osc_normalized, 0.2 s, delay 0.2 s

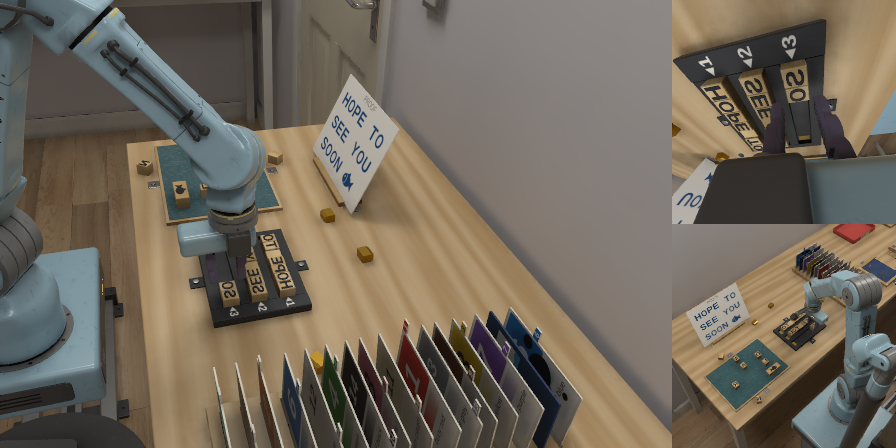R 404 -121 41, 1 1 -100, -100 -1 -1, 30. Camera 302 -829 632, 27 77 -58, 95 -30 5

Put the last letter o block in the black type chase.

[0.123, 0.292, 0.016, -0.025, 0.001, -0.036, 0.02]
